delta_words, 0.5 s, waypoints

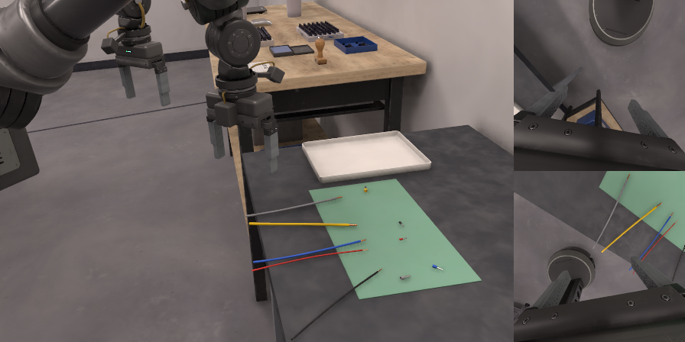R -51 358 743, 0 100 0, 79 0 -61, 110. L -274 311 1006, 0 100 0, -79 0 61, 110. Camera 494, -4 46 89, 100 8 0

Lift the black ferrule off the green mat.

R right 15 up 6 near 3 tipaway 1 cw 3 tipright 2 L right 0
